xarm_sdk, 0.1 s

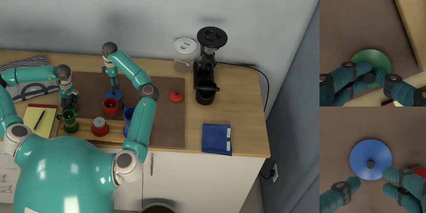R 586 5 106, 0 -1 -100, -80 -60 1, 26, tips 0 -24 145, 12 20 146, -12 19 147. L 448 186 42, 0 0 -100, -96 29 0, 4, tips 0 10 145, 12 -9 147, -12 -12 146. Base. Camera -628 -481 1551, 61 12 -78, 24 -97 4
right.set_servo_cartesian([586.0, 5.0, 105.9, 179.7, -0.4, -53.0])
right.set_gripper_position(175)
right.move_thumb(0.0, -23.7, 144.8)
right.move_index(11.5, 19.7, 146.2)
right.move_middle(-11.5, 19.1, 146.5)
left.set_servo_cartesian([448.3, 186.1, 41.6, 179.9, -0.1, -106.7])
left.set_gripper_position(28)
left.move_thumb(0.0, 10.4, 145.3)
left.move_index(11.5, -9.3, 146.7)
left.move_middle(-11.5, -12.3, 146.3)
base.move(0.0, 0.0, 0.0)

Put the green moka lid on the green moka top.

right.set_servo_cartesian([590.5, 7.9, 78.6, 180.0, -0.4, -52.6])
right.set_gripper_position(135)
right.move_thumb(0.0, -21.6, 144.3)
right.move_index(11.5, 17.8, 145.8)
right.move_middle(-11.5, 17.1, 146.1)
left.set_servo_cartesian([445.0, 184.7, 52.1, 179.9, -0.1, -106.2])
left.set_gripper_position(0)
left.move_thumb(0.0, 4.5, 143.0)
left.move_index(11.5, -5.4, 145.1)
left.move_middle(-11.5, -7.7, 144.6)
